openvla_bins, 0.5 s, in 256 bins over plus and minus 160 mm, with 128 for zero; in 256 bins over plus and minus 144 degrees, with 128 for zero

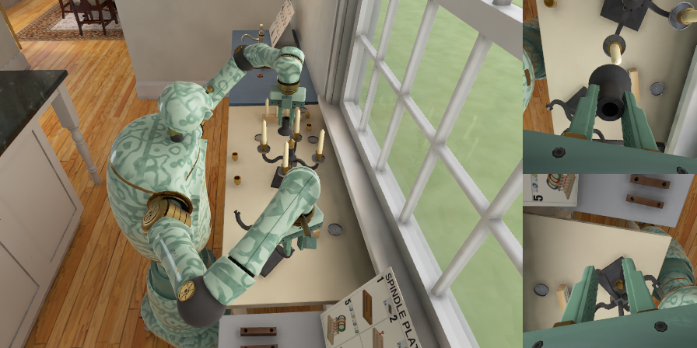R 80 180 818, 0 74 68, -91 29 -31, 28. L 82 -177 1127, -1 73 68, 99 9 -9, 25. Base. Camera 1023, 0 -74 -68

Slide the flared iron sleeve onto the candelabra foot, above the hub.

128 128 128 128 128 128 65 105 197 66 128 134 133 33 128 128 128
